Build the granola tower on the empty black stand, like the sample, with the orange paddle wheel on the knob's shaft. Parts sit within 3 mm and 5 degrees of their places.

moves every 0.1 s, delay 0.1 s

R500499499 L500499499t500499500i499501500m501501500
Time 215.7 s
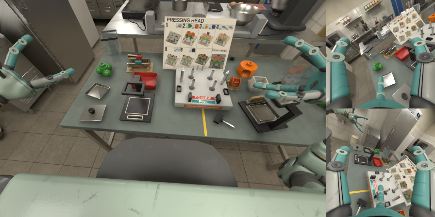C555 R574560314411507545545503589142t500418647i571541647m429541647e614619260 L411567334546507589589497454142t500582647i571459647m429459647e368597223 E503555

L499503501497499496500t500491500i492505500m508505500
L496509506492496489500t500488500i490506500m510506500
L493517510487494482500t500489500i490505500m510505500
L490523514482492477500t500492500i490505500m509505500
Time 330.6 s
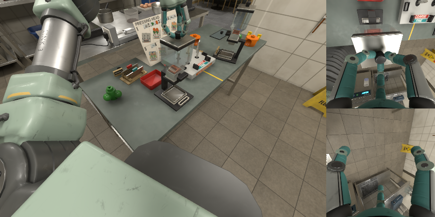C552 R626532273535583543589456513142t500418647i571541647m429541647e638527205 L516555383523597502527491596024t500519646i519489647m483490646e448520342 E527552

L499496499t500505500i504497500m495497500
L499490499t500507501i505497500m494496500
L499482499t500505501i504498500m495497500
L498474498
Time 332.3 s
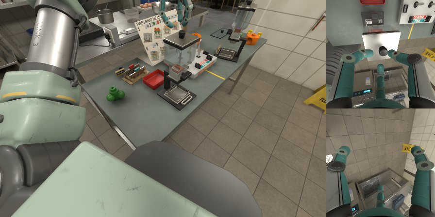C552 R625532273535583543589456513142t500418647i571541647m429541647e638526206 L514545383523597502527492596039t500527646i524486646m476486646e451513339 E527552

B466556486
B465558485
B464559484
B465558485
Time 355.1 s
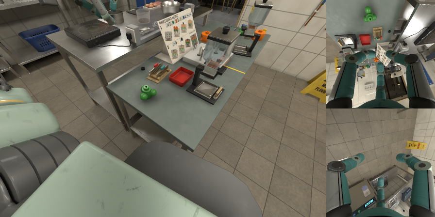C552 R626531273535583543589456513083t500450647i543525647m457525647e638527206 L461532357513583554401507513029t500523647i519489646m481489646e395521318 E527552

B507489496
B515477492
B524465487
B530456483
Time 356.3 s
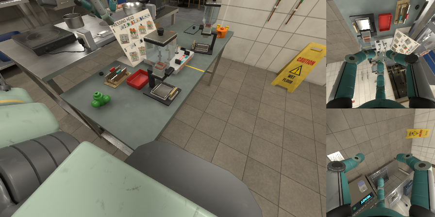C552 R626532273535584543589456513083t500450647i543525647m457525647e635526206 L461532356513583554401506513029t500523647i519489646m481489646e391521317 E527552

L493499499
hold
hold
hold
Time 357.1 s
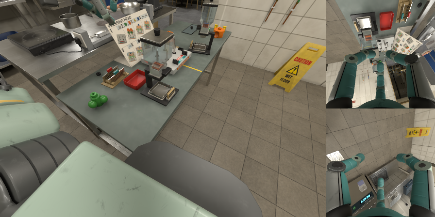C552 R626532273535583542589456513083t500450647i543525647m457525647e638527206 L461532357513584554401507513029t500523647i519489646m481489646e394520318 E527552

hold
hold
hold
hold
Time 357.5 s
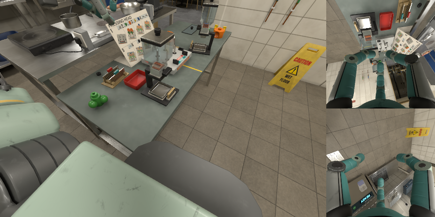C552 R626531273535583543589456513083t500450647i543525647m457525647e639527206 L461532357513583554401507513029t500523647i519489646m481489646e395520318 E527552

R493503505501500500500
R484508513502500500500e500499514
R472515524503500500500e499497524
R463520533503500501500e498495532
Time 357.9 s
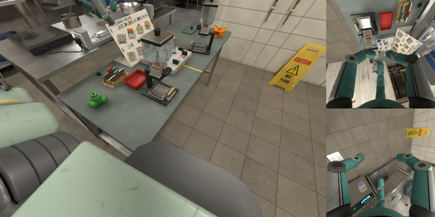C552 R624533276535583543589456512083t500450647i543525647m457525647e638527207 L461532357513583554401507513029t500523647i519489646m481489646e395521318 E527552

R455525541504499502500e495492540
R450528546504499503500e493492547
R447530548505498504500
R445531549505497504500
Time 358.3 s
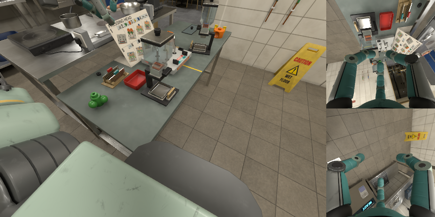C552 R610541289534582547589457511083t500450647i543525647m457525647e637524218 L461532357513583554401507513029t500523647i519489646m481489646e395521318 E527552

R445531549505496505500
R446531549504496506500
R446531550504495508500e482523567
R446531549503494509500e480527564
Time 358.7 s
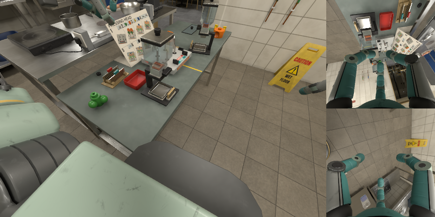C552 R593551304528581551591461512083t500450647i543525647m457525647e634526237 L461532356513583554401507513029t500523647i519489646m481489646e395520318 E527552

R447531549503494509500e478533562
R447530549503493510500e476530555
R447531549502492511500e475531550
R448530549502491512500
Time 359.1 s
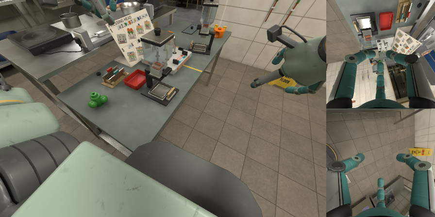C552 R576561320517582555594469517083t500450647i543525647m457525647e627534257 L461532356513583554401507513029t500523647i519489646m481489646e395520318 E527552

R448531549502491513500
R448531549502490514500
R448531550501490515500
R448531550501489516500
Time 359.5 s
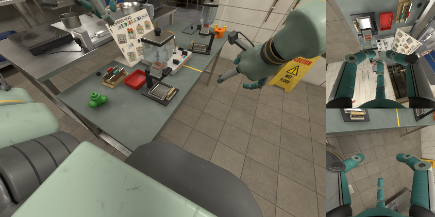C552 R559571336500582557595482526083t500450647i543525647m457525647e619544271 L461532356513583554401507513029t500523647i519489646m481489646e395521318 E527552

R449531550501489517500e464554532
R449531549501488518500
R449531549500487519500
R450531549500487519500
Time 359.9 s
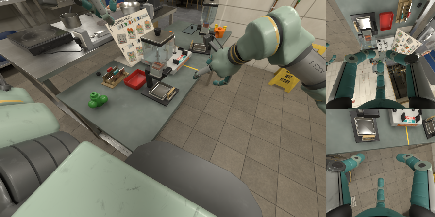C552 R542581352478580555593499538083t500450647i543525647m457525647e608559281 L461532356513583554401507513029t500523647i519489646m481489646e395520317 E527552

R452529548500487520500
R455528545500488520500e452542518
R460526540500489518500
R465523533500490516500
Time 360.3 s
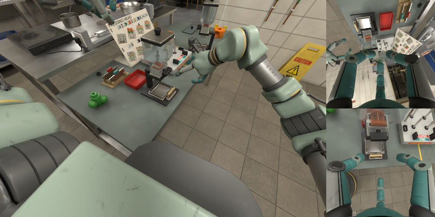C552 R526590367454574549585519550083t500450647i543525647m457525647e595574287 L461532356513583554401507513029t500523647i519489646m481489646e395520317 E527552

R473520525500493511500
R479517518
R488511510
R494505504
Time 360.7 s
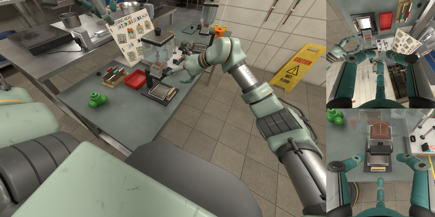C552 R517597376442568545578529556083t500450647i543525647m457525647e583581291 L461532356513583554401507513029t500523647i519489646m481489646e395520317 E527552

hold
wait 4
R501498498
hold
hold
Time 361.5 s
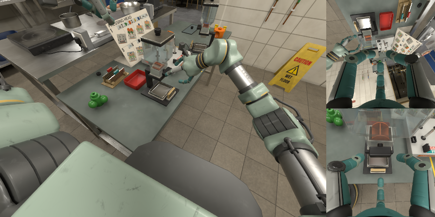C552 R516598377442568545578529556083t500450647i543525647m457525647e581581291 L461532356513583554401507513029t500523647i519489646m481489646e395520317 E527552

R497502501
R493506503
R489511506
R488513507500500501500
R489512507
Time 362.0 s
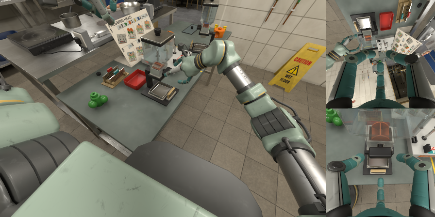C552 R514600378442568545578529556083t500450647i543525647m457525647e579582292 L461532356513583554401507513029t500523647i519489646m481489646e395520317 E527552

R491510505
R494505503
hold
hold
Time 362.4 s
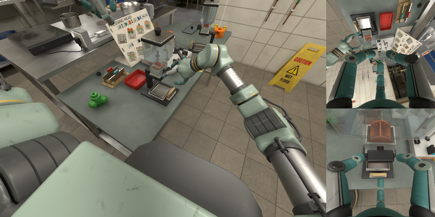C552 R511604380441568545577530556083t500450647i543525647m457525647e576583292 L461532356513583554401507513029t500523647i519489646m481489646e395520317 E527552

hold
hold
Rt500508500i496497500m504497500
Rt500510500
Rt500505500i496497500m504497500
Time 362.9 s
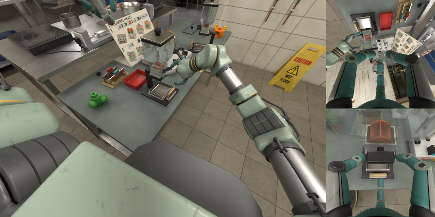C552 R511604380441567545577530556078t500454647i541524647m459524647e575583293 L461532356513583554401507513029t500523647i519489646m481489646e395520317 E527552

Rt500505500i496498500m504498500
Ri495498500m505498500
hold
Rt500504499i495497499m505497499
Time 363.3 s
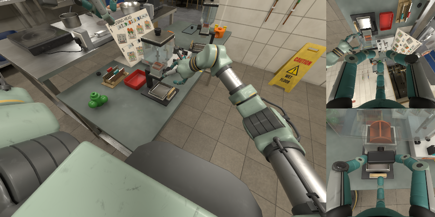C552 R511604380441567545577530556068t500459647i538522647m464521647e575583293 L461532356513583554401507513029t500523647i519489646m481489646e395520317 E527552

Rt500509498i490493498m509495498
Rt500512496i486491496m512493496
Rt500511497m509495497
Ri488491497m505497499
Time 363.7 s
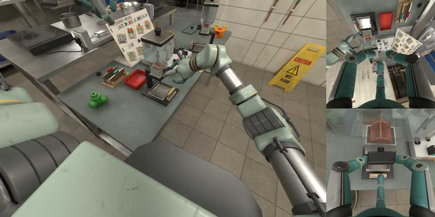C552 R511604380441567545577530556058t500461646i535523646m474515644e575583293 L461532356513583554401507513029t500523647i519489646m481489646e396520317 E527552

Rt500507499i493491498m498501501
Rt500506499i495491499m495503502
Rt500505500i497492500m494503502
Rt500504500i498494500m494503502
hold
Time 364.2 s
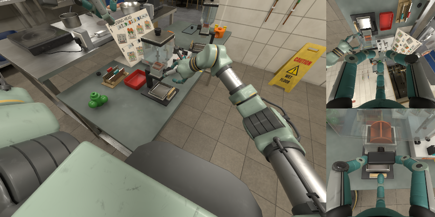C552 R511604380441567545577530556060t500461646i536522647m472516645e575583293 L461532356513583554401507513029t500523647i519489646m481489646e396520317 E527552

Rt500503499i497496499m497502500
Rm497502500
R500498498496500502500i498497499
R500497497493500504500t500505499i495495499m501500500
R500496497490501505500t500508499i491492498m506497499
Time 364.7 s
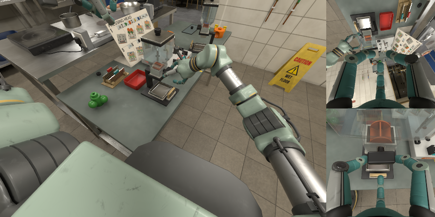C552 R511604380441568545577530556065t500460647i537522647m467519646e575583293 L461532356513583554401507513029t500523647i519489646m481489646e395520317 E527552

R499496497489501506500t500512498i486489497m511494498
R499496497488501506500t500512497i485488496m511494497
R499496497488501506500t500509498i489490497m504497499
Rt500507498i494490498m497501500
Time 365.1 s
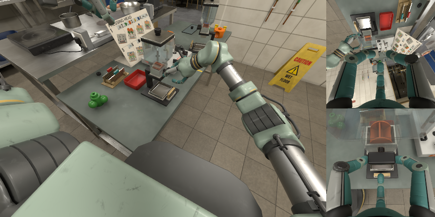C552 R510603380438569537576541551057t500462647i535523647m475515644e573580294 L461532356513583554401507513029t500523647i519489646m481489646e395520317 E527552

Rt500505499i496491499m493503502
Rt500504499i497492499m493504502
Ri498493499m494503501
Rt500503500i498495500m496503501
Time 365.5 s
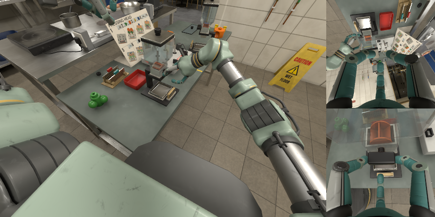C552 R510603379435569532574547547060t500461647i536523647m472516645e572578295 L461532356513583554401507513029t500523647i519489646m481489646e396520317 E527552

hold
R500498498499500501500
R500498498498500503500
R500498498500499502500i497495499
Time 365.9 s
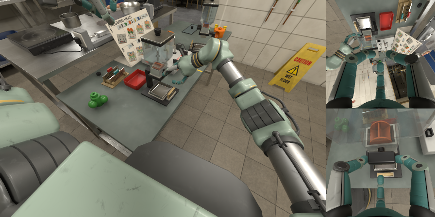C552 R510603379435569532574548547064t500461647i537523647m468519646e572577295 L461532356513583554401507513029t500523647i519489646m481489646e395520317 E527552

R500499499505499499500t500503499m499501500
R500499498510499495500i498496499
R500499498512500493500m498501500e504512496
R500498498511500493500i497495499m499500500
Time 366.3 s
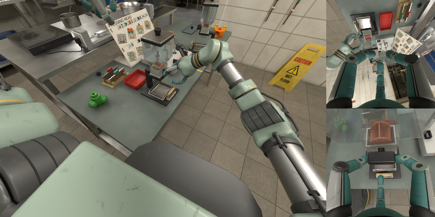C552 R510603380436568535574544550065t500460647i537523647m467519646e572578295 L461532356513583554401507513029t500523647i519489646m481489646e395520317 E527552

Rt500506499i493492499m504498499
Rt500508499i490490498m507496499
Rt500509498m507496498
Rt500507498i493491498m503498499
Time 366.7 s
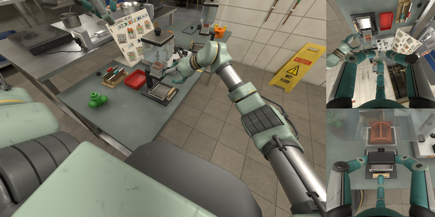C552 R510603380439569540577536553061t500461647i535523647m471517646e573581294 L461532356513583554401507513029t500523647i519489646m481489646e395520317 E527552

Rt500506499i496492499m499500500
Rt500504499i497495499
R501498498t500501500i499498500m499500500
Rt500499500i500501500
Rt500498500i501501500m499501500
R502497498t500497500i503501500m497502500
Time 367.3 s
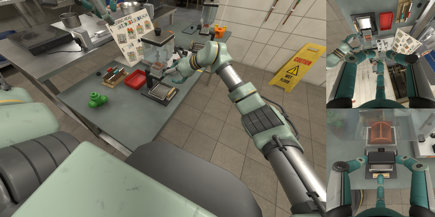C552 R510603380439569540577536553061t500460647i536524647m472516645e573581294 L461532356513583554401507513029t500523647i519489646m481489646e395520317 E527552

R502497497t500496500i504501500m496503500
R503496497t500493500i507502500m489506501
R506492494i504501500m490506501
R511486491i502499500
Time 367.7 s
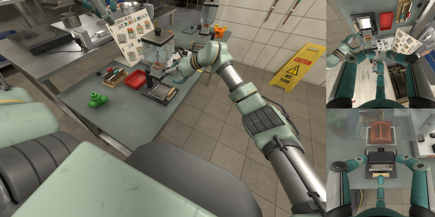C552 R511603380439569540577536553070t500455647i540525647m467519645e574581294 L461532356513583554401507513029t500523647i519489646m481489646e395520317 E527552

R519477485t500499500m496503501
R527470480
R535464475
R540461472m499500500
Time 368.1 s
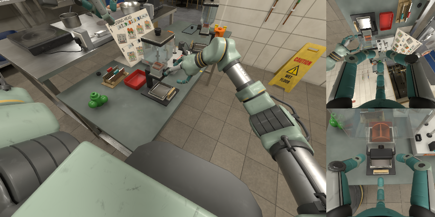C552 R515597376439569540577536553080t500452647i542525647m459524647e580580292 L461532356513583554401507513029t500523647i519489646m481489646e396520317 E527552

R542464470
R540469471500500500500e536491485
R535475475
R529481479
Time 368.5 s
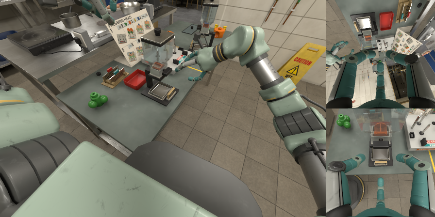C552 R528586368440568541577536553080t500452647i542524647m459524647e593576288 L461532356513583554401507513029t500523647i519489646m481489646e395520317 E527552

R519487486
hold
hold
R501498498
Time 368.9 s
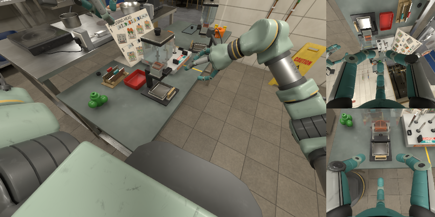C552 R535582363440568541577536553080t500452647i542524647m459524647e599574284 L461532356513583554401507513029t500523647i519489646m481489646e395520317 E527552

hold
hold
hold
hold
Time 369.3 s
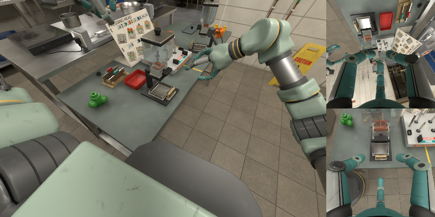C552 R535582363440569541577536553080t500452647i542524647m459524647e600574284 L461532356513583554401507513029t500523647i519489646m481489646e395520317 E527552

hold
hold
hold
hold
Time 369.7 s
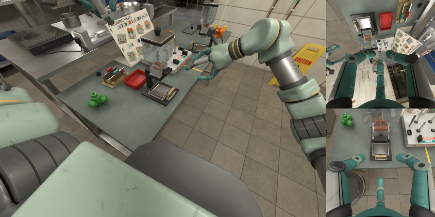C552 R535582363440569541577536553080t500452647i542524647m459524647e600574284 L461532356513583554401507513029t500523647i519489646m481489646e395520317 E527552

done
